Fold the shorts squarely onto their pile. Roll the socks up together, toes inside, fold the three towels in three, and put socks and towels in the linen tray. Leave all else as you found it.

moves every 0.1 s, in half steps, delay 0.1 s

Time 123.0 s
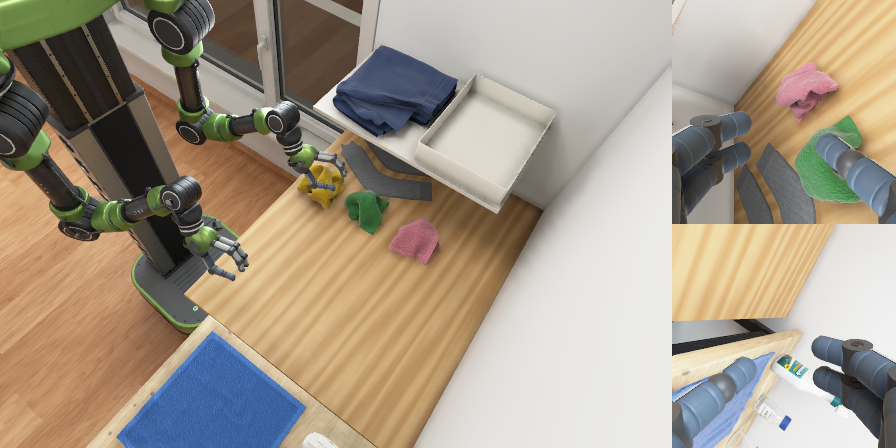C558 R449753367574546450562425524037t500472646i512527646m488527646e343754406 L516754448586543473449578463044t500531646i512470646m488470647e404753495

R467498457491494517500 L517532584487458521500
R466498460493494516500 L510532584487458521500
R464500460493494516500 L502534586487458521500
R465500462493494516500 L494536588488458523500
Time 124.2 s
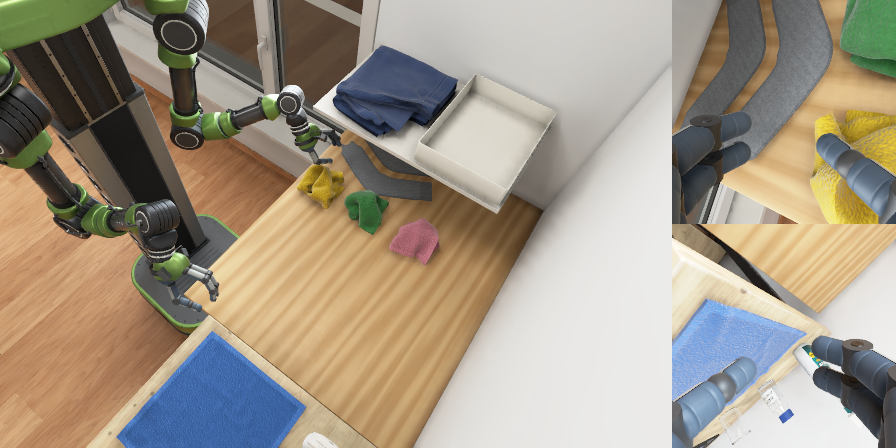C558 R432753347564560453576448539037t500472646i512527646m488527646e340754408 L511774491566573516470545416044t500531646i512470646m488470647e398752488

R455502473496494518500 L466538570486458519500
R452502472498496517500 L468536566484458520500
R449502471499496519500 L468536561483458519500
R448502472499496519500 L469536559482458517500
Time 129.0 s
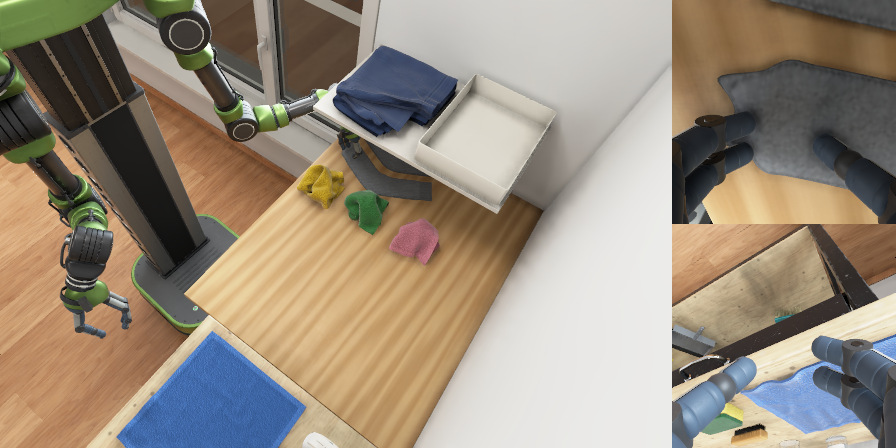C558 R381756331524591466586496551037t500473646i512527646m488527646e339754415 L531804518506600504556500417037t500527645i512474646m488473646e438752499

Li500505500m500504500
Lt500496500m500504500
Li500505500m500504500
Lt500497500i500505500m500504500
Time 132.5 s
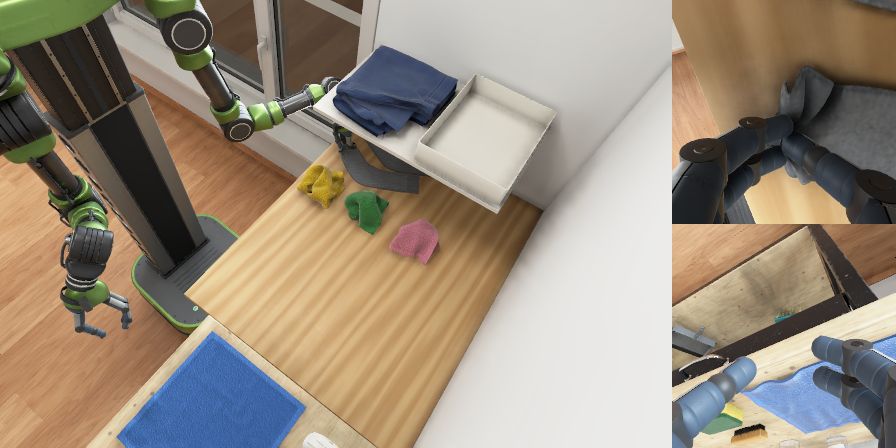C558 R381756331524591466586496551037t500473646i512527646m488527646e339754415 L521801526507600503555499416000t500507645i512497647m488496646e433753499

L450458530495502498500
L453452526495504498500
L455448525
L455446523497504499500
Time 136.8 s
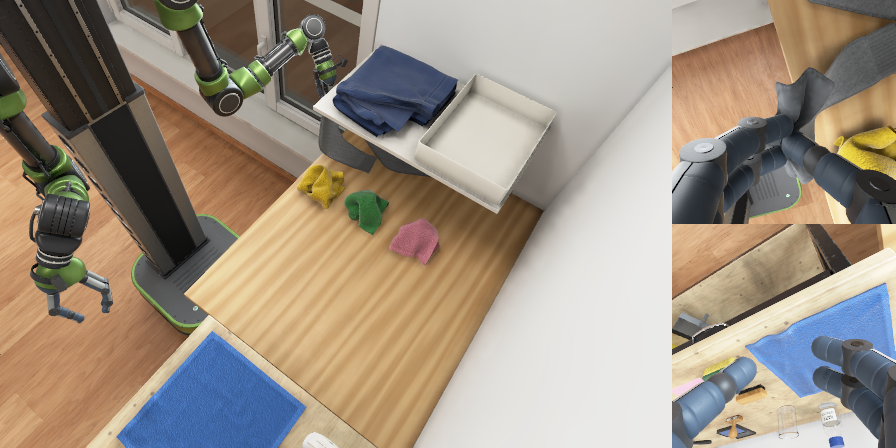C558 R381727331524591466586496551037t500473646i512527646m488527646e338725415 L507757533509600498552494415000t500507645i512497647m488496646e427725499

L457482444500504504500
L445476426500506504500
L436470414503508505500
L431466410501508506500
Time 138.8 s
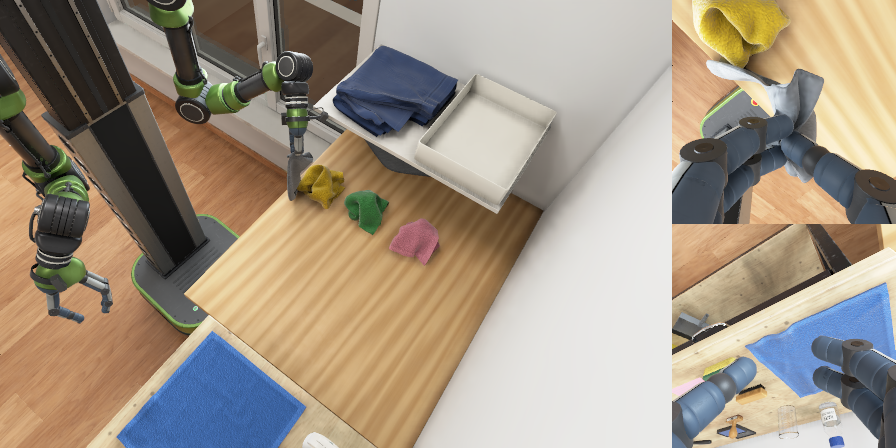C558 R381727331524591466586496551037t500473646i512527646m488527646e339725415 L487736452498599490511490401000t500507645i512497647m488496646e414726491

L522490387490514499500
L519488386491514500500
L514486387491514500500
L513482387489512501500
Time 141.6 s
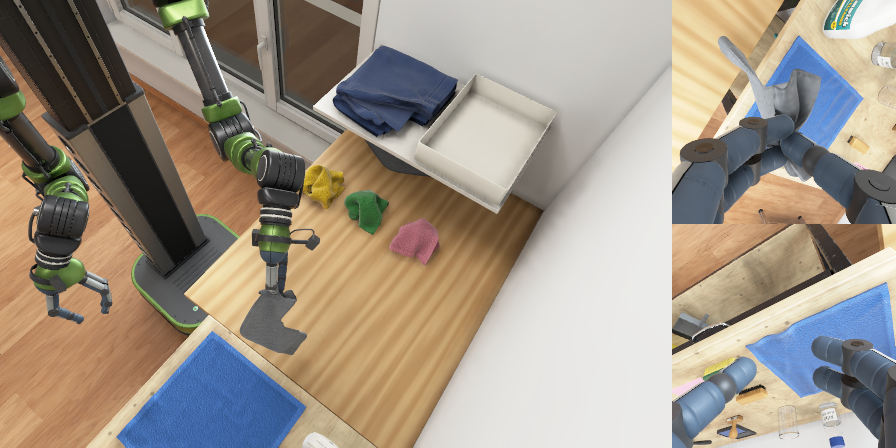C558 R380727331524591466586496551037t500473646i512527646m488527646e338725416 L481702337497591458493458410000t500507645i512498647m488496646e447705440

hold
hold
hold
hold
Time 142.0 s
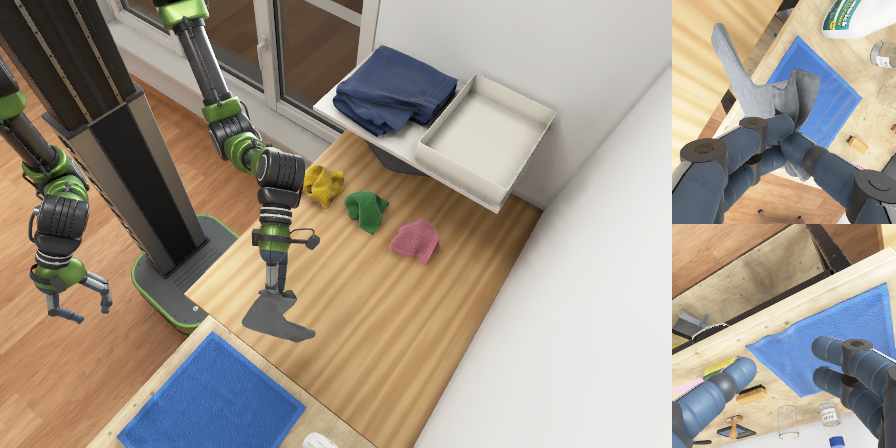C558 R381727331524591466586496551037t500473646i512527646m488527646e338725416 L481702337497591458493458410000t500507645i512498647m488496646e447705440

L500498504
hold
hold
hold
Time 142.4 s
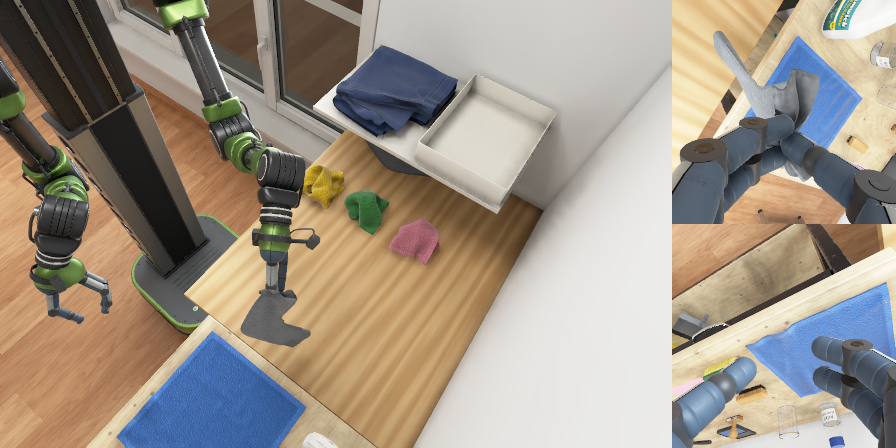C558 R381727331524591466586496551037t500473646i512527646m488527646e338725416 L481702337497591458493458410000t500507645i512498647m488496646e447705440

hold
hold
hold
hold
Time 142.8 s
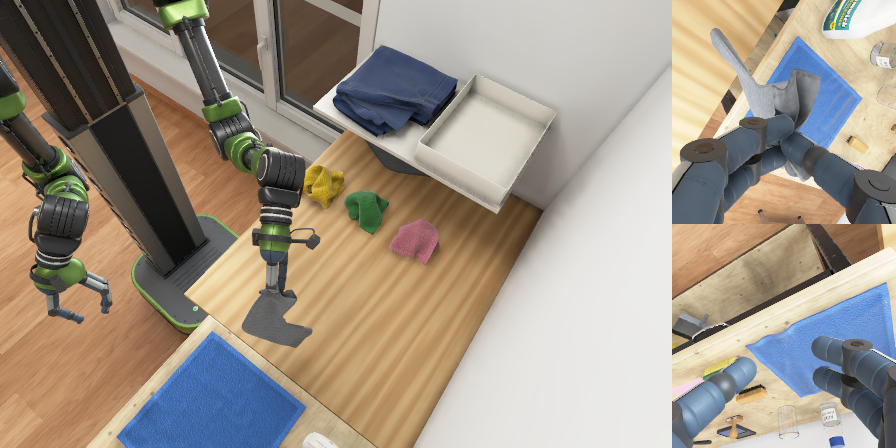C558 R381727331524591466586496551037t500473646i512527646m488527646e338725416 L481702337497591458493458410000t500507645i512498647m488496646e447705440

hold
hold
hold
hold
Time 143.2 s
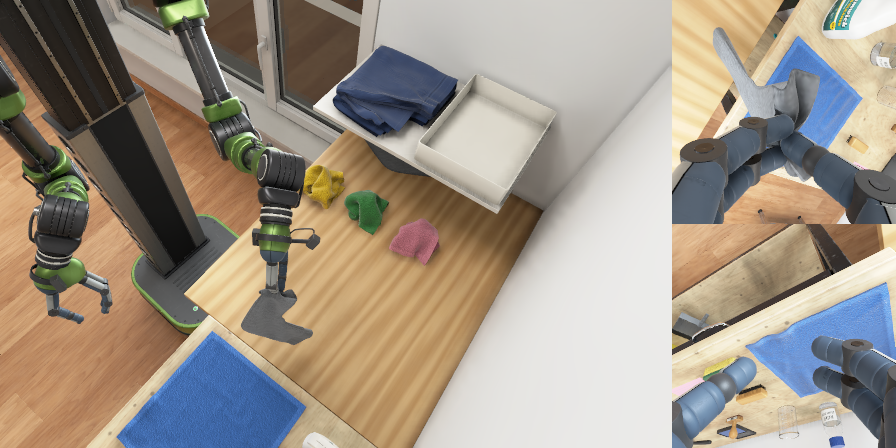C558 R381727331524591466586496551037t500473646i512527646m488527646e338725416 L481702337497591458493458410000t500507645i512498647m488496646e447705440

hold
hold
hold
hold
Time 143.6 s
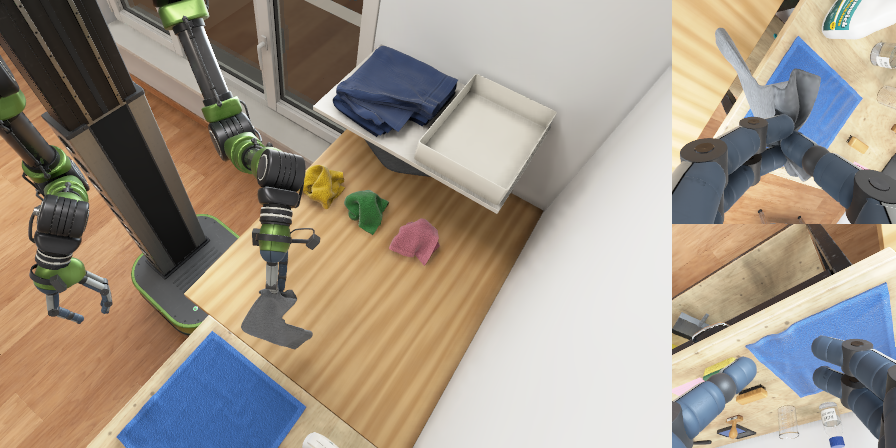C558 R381727331524591466586496551037t500473646i512527646m488527646e338725416 L481702337497591458493458410000t500507645i512498647m488496646e447705440

hold
hold
hold
hold
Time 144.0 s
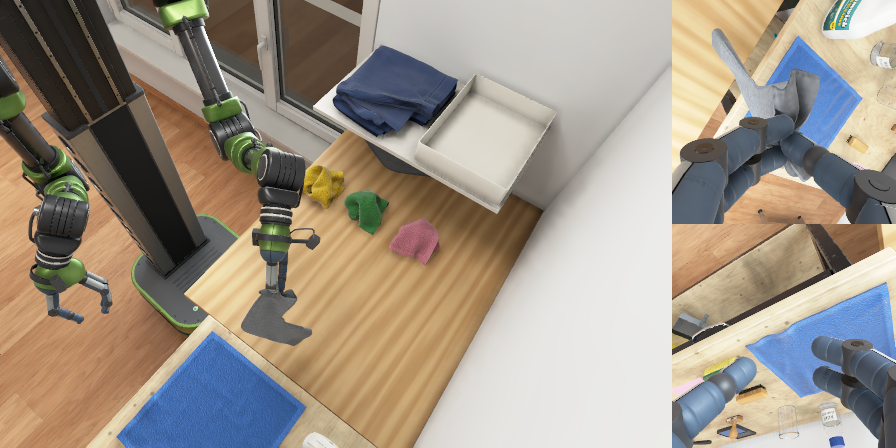C558 R381727331524591466586496551037t500473646i512527646m488527646e338725416 L481702337497591458493458410000t500507645i512498647m488496646e447705440

hold
hold
hold
hold
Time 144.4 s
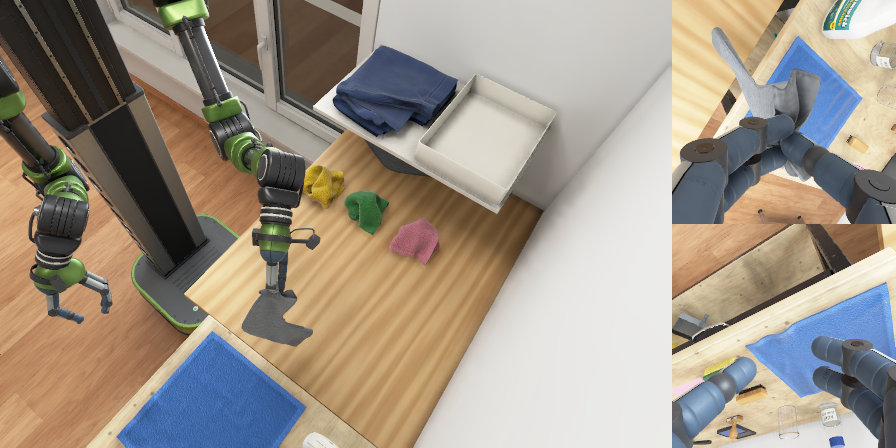C558 R381727331524591466586496551037t500473646i512527646m488527646e338725416 L481702337497591458493458410000t500507645i512498647m488496646e447705440

hold
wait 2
L497504504500504500500
L496508505499508498500
L492516507500516496500
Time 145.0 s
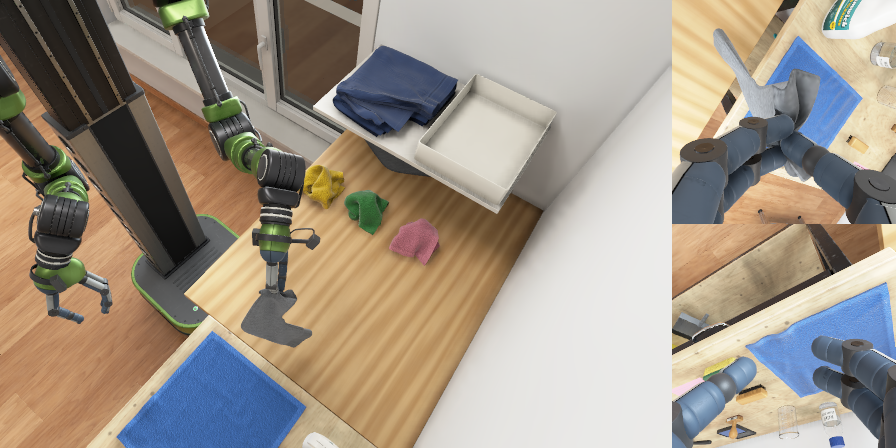C558 R380727331524591466586496551037t500473646i512527646m488527646e338725416 L481702337497591458492458410000t500507645i512498647m488496646e447705440

L488520507500522496500
L486524508499524494500
L486526508499526494500
L487526510499526494500
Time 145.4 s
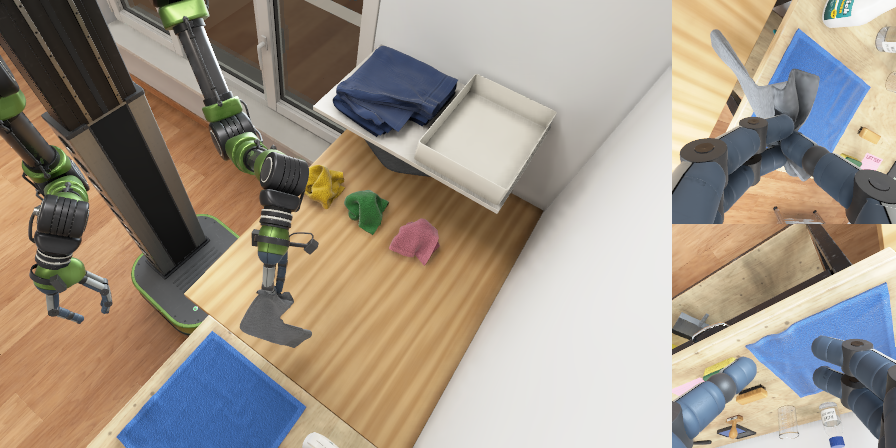C558 R381727331524591466586496551037t500473646i512527646m488527646e338725416 L479706338495591458480458412000t500507645i512498647m488496646e447706441

L488526511497526495500
L488526511497526495500
L488526511499526494500
L488526511499528494500
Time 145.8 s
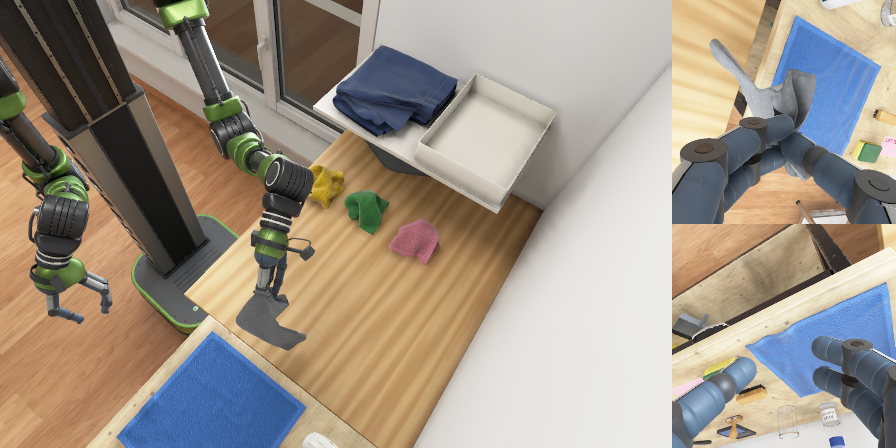C558 R381727331524591466586496551037t500473646i512527646m488527646e338725416 L477711339491590458466458416000t500507645i512498647m488496646e447707443

L489528513500526496500
L489536522500520496500
L493542532
L499546544
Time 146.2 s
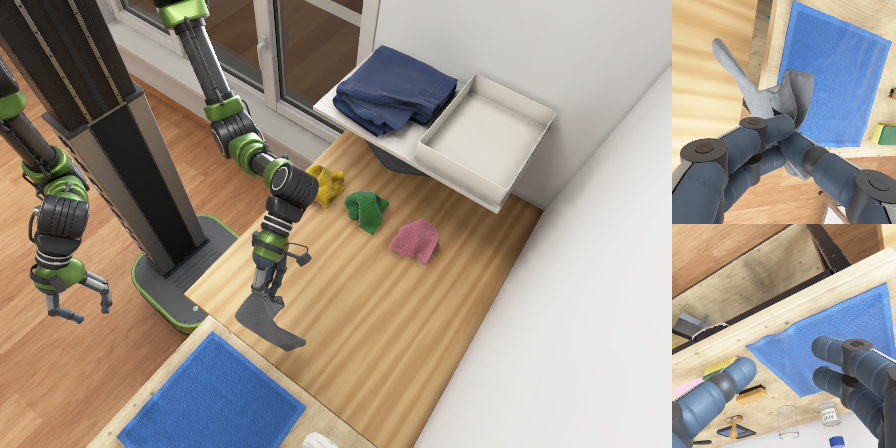C558 R381727331524591466586496551037t500473646i512527646m488527646e338725416 L476717342489591460453459422000t500507645i512498647m488496646e446708445

L506544552500502500500
L512544558
L514542558
L516542557
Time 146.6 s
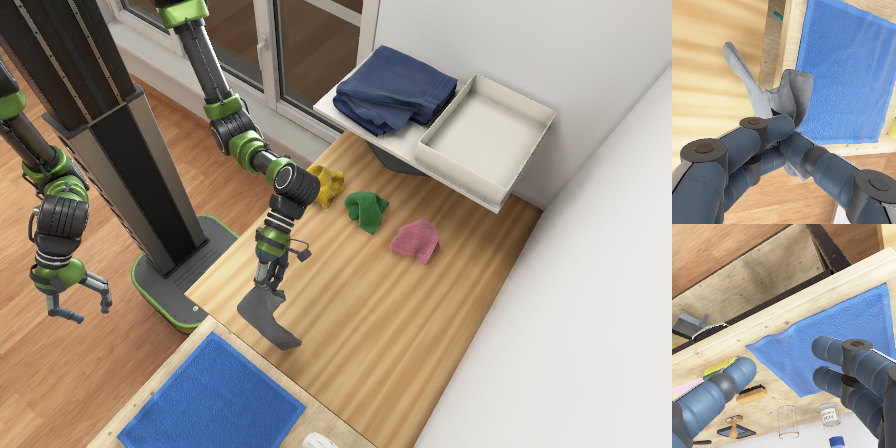C558 R380727331524591466586496551037t500473646i512527646m488527646e338725416 L477724350488591460452459422000t500507645i512498647m488496646e444713452

L513544557
L512546555501498502500
L512548555503498501500
L510548554504498503500
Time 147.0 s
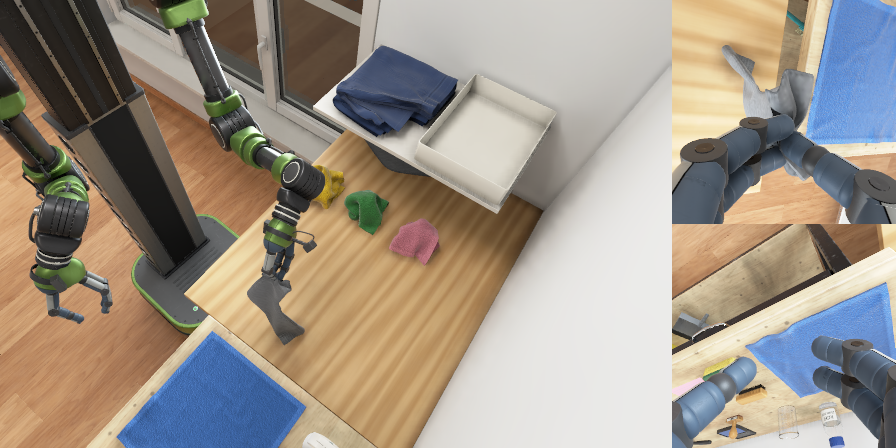C558 R381727331524591466586496551037t500473646i512527646m488527646e338725415 L479732359488591460453459422000t500507645i512498647m488496646e442717459

L510548554504498503500
L511548553504498503500
L512548555
L511548553503498501500
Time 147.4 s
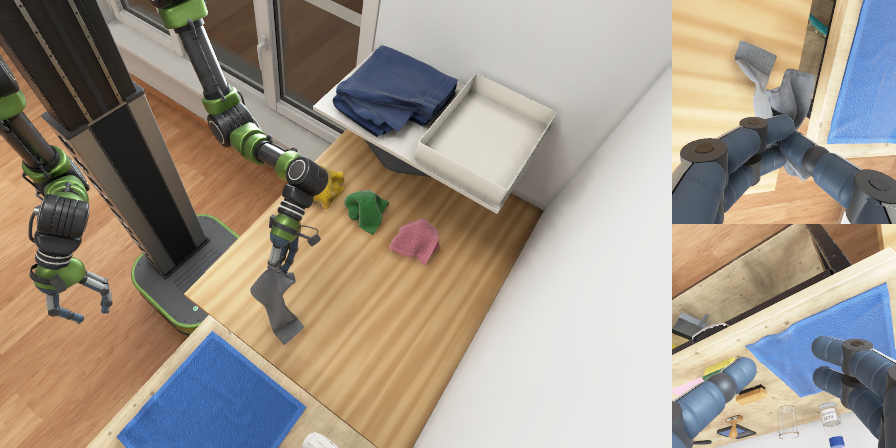C558 R381727331524591466586496551037t500473646i512527646m488527646e338725415 L481740368487591461454460421000t500507645i512498647m488496646e440719466

L511548553503496501500
L511550553
L511548553503498501500
L510550554504498503500
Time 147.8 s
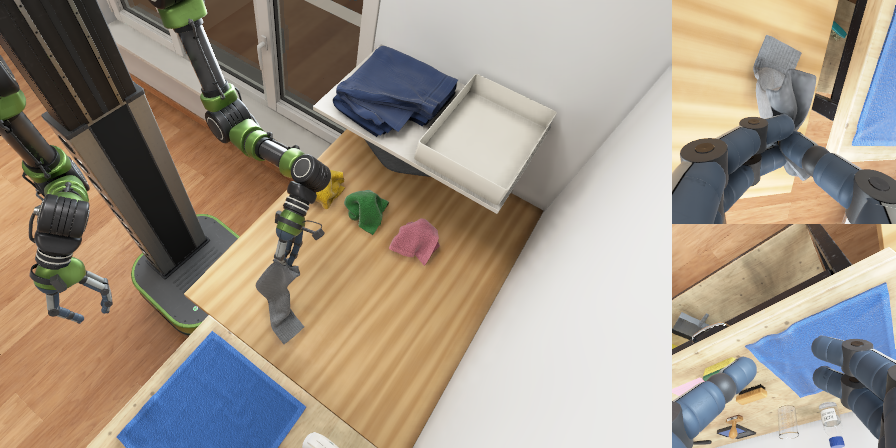C558 R381727331524591466586496551037t500473646i512527646m488527646e338725415 L483748376487592462456461419000t500507645i512498647m488496646e437721471

L510548551505498502500
L510550551
L512550550503498501500
L510550551503498501500
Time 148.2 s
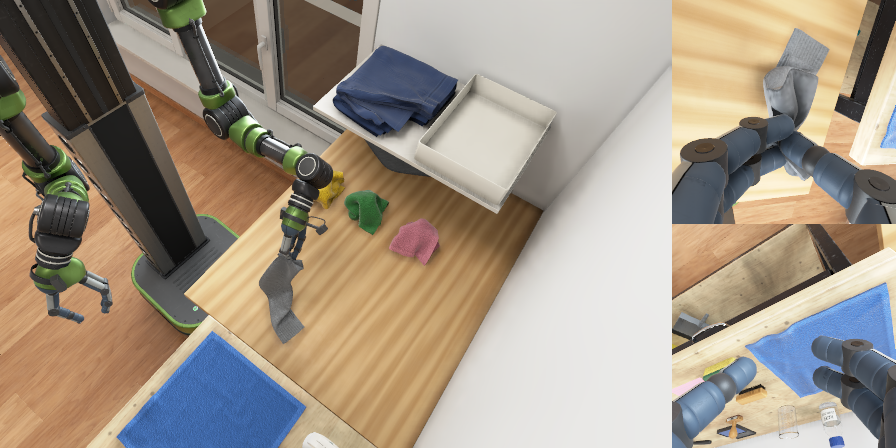C558 R381727331524591466586496551037t500473646i512527646m488527646e338725415 L485757385487593464457462418000t500507645i512498647m488496646e434723476

L510550551503496501500
L510550551504496500500
L510552551
L510550551504498500500
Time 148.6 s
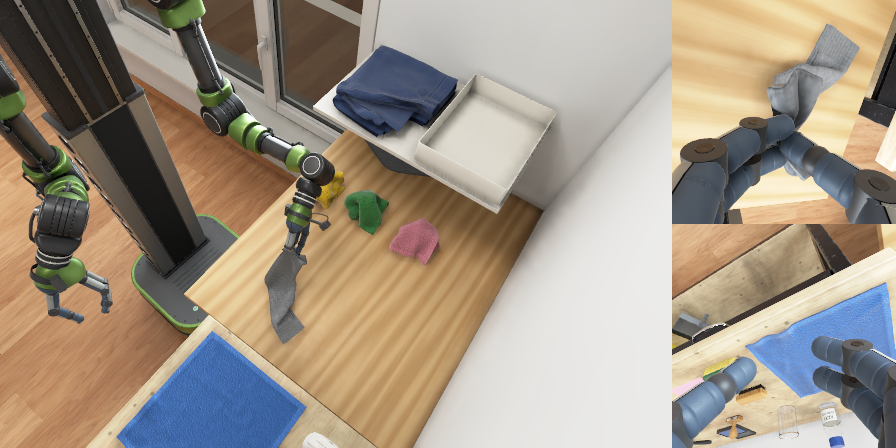C558 R381727331524591466586496551037t500473646i512527646m488527646e338725415 L487766393487593466459464416000t500507645i512498647m488496646e432724479

L510550551504498500500
L510550551504496500500
L510552551
L511552549503496501500
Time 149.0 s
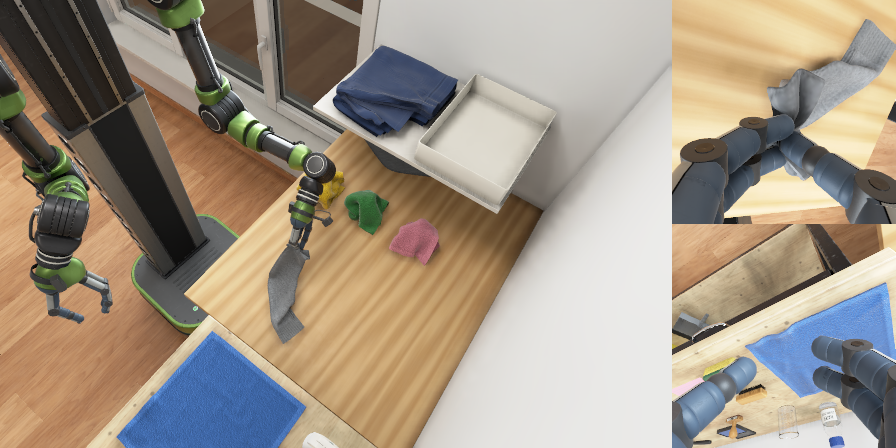C558 R381727331524591466586496551037t500473646i512527646m488527646e338725415 L489774402487594468460465415000t500507645i512498647m488496646e430724482

L509552550504496500500
L511550549504496500500
L509550550504496500500
L511552549506496499500
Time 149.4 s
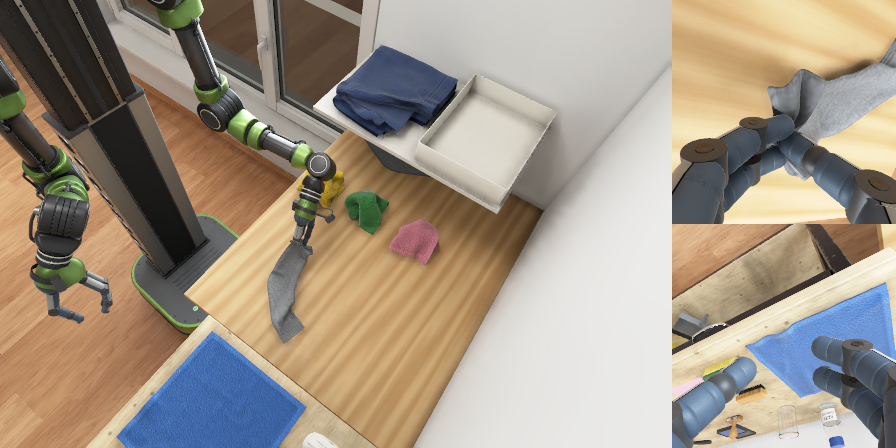C558 R381727331524591466586496551037t500473646i512527646m488527646e338725415 L491783410488594469462467414000t500507645i512498647m488496646e429725484

L509552550508496498500
L511552549510498497500
L509550550511498496500
L511550549513498495500
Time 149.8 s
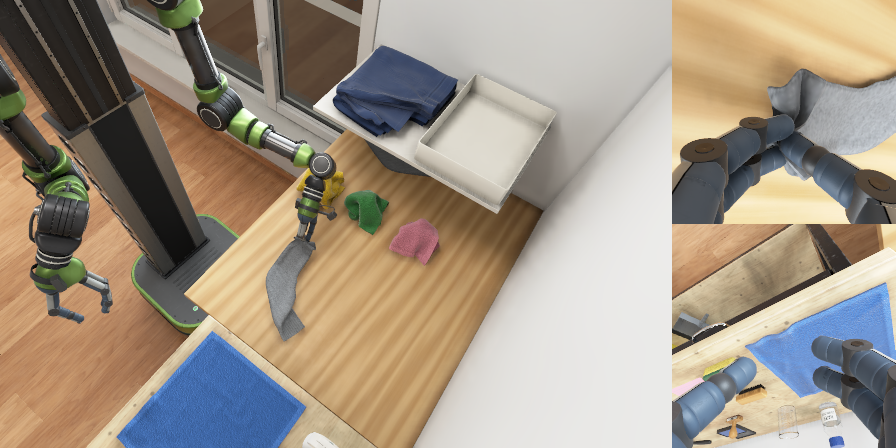C558 R381727331524591466586496551037t500473646i512527646m488527646e338725415 L493792418489596473464471411000t500507645i512498647m488496646e429725485

L510550547515498494500
L508540539515498494500
L505528529515498494500
L503516517
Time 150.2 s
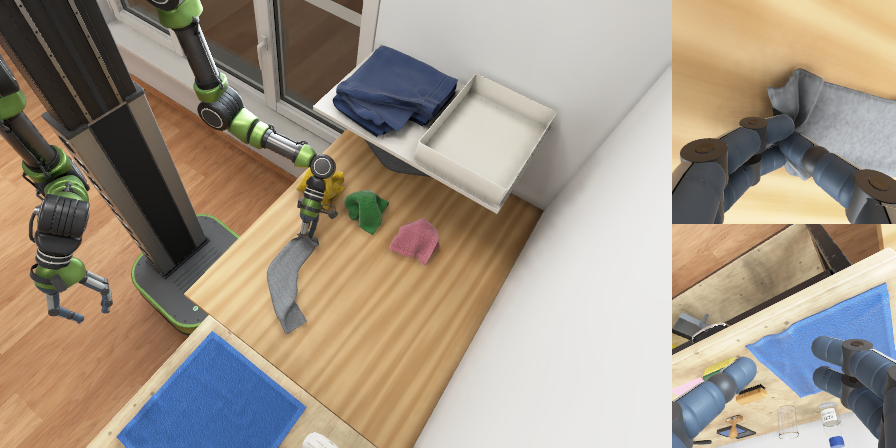C558 R381727331524591466586496551037t500473646i512527646m488527646e338725415 L495800426492598481464479409000t500507645i512498647m488496646e429725485

hold
hold
hold
hold
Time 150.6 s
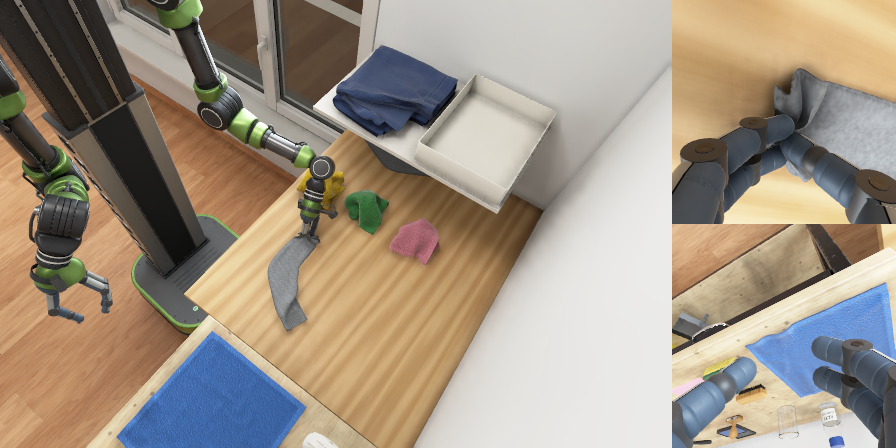C558 R381727331524591466586496551037t500473646i512527646m488527646e338725415 L495802427494598484464483408000t500507645i512498647m488496646e429725485

hold
hold
L497498499
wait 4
L499500507
L502500515502502499500
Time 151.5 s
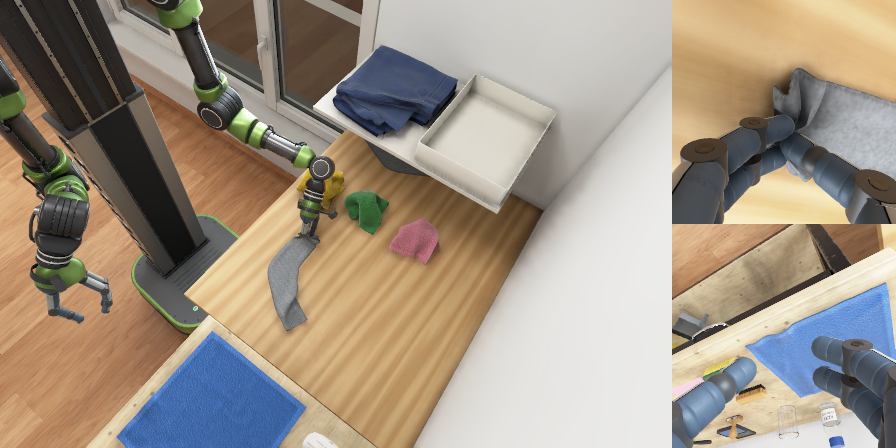C558 R381727331524591466586496551037t500473646i512527646m488527646e338725415 L495802427494598484464483408000t500506645i512498647m488496646e429725485

L505500525503504498500
L507500533505506497500
L508502539507508496500
L507502542507508496500
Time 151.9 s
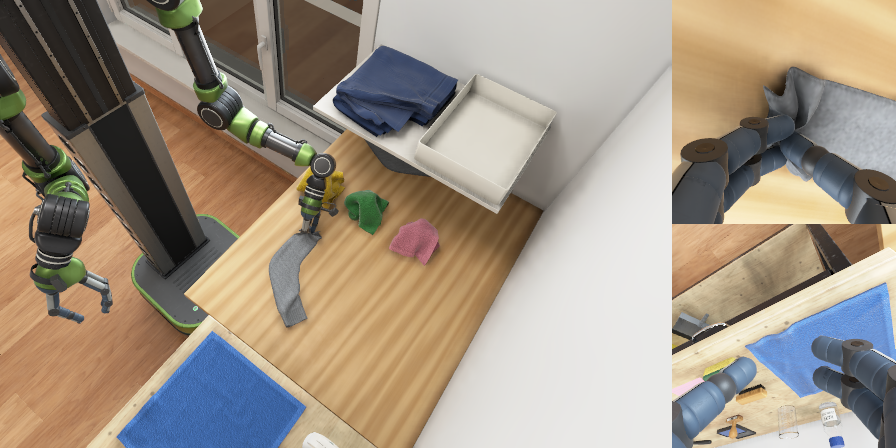C558 R381727331524591466586496551037t500473646i512527646m488527646e338725415 L496802432494599487461485409000t500506644i512498647m488496646e429725486

L507502542507508496500
L507502542507508496500
L508502535507506496500
L506500527
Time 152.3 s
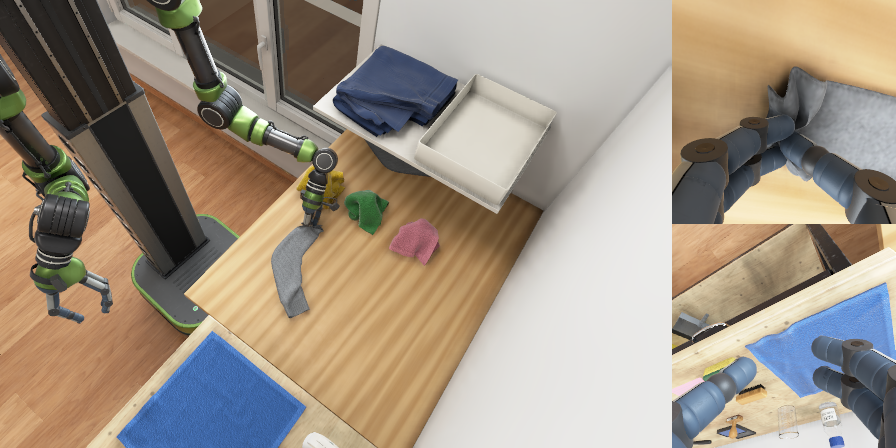C558 R381727331524591466586496551037t500473646i512527646m488527646e338725415 L497803439496599490457490410000t500506644i512498647m488496646e429725486

L503500517
L500500509502502499500
hold
hold
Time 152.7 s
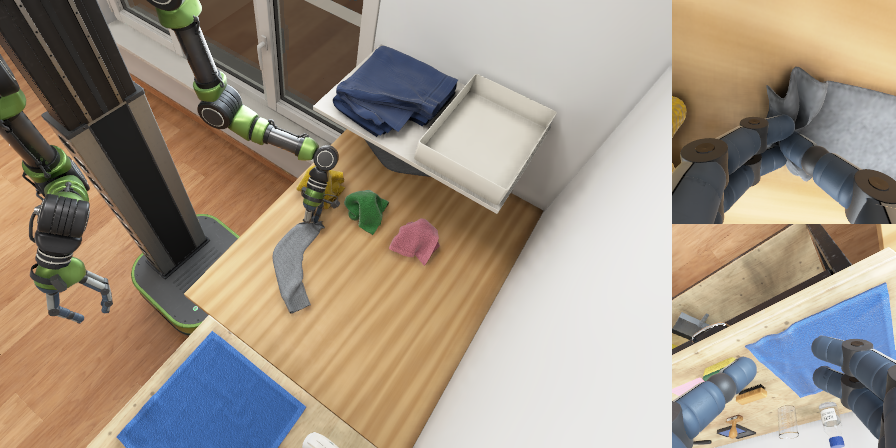C558 R381727331524591466586496551037t500473646i512527646m488527646e338725415 L498803441497600492456491411000t500506644i512498647m488496646e429725487

hold
L497504499509504495500
L497508499517506493500
L497508499514506492500
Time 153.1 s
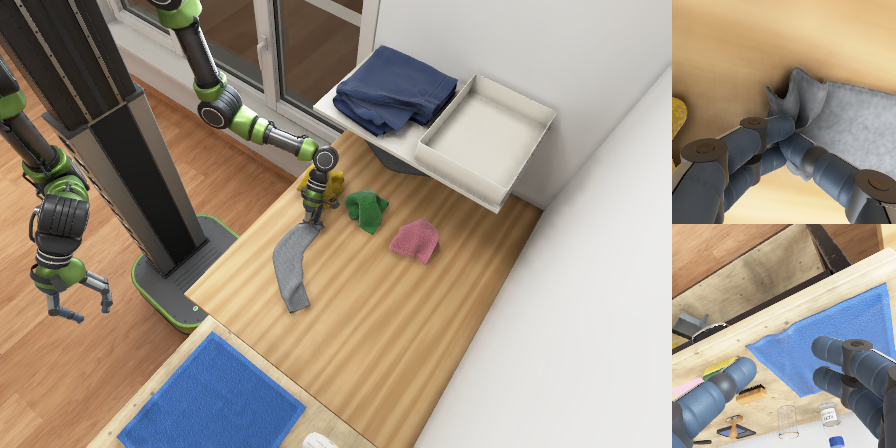C558 R381727331524591466586496551037t500473646i512527646m488527646e338725415 L498803441498600496454496411000t500506644i512498647m488496646e428725486

L500504500509504495500
hold
L498500501
L498500501
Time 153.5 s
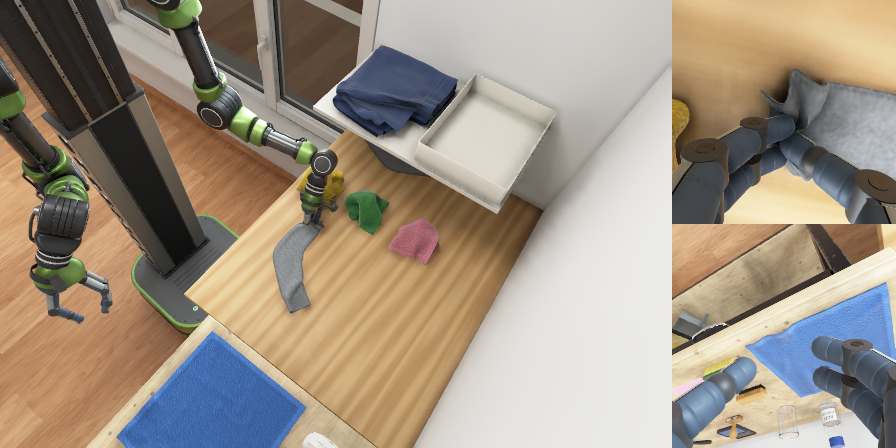C558 R381727331524591466586496551037t500473646i512527646m488527646e338725415 L498804441500600500453500412000t500506644i512498647m488496646e428725486

hold
Lt500476485i500520488m500518489
Lt500495495i500500496m500501497
Lt500518500i500481499m500480500
Lt500526501i500475500m500473501
Lt500530502i500470501m500471501
